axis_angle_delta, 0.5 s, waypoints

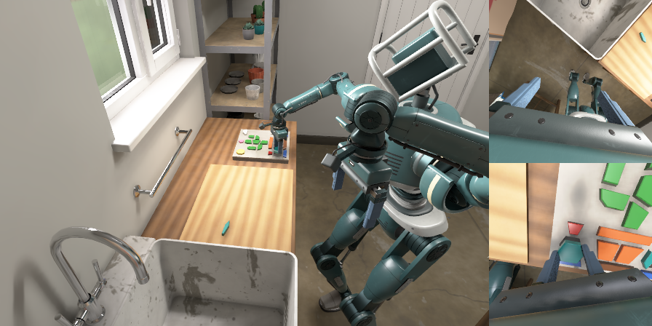R 225 -565 64, -1 0 -100, 1 -100 0, 43. L 381 239 451, 0 0 -100, 0 -100 0, 110. Base. Camera 713 625 887, -20 -79 -58, -96 27 -3

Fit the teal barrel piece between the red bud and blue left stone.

right position: 0.0 0.0 -1.8; gripper: 3.3
left position: 0.0 0.0 0.0
base: 0.0 0.0 0.0
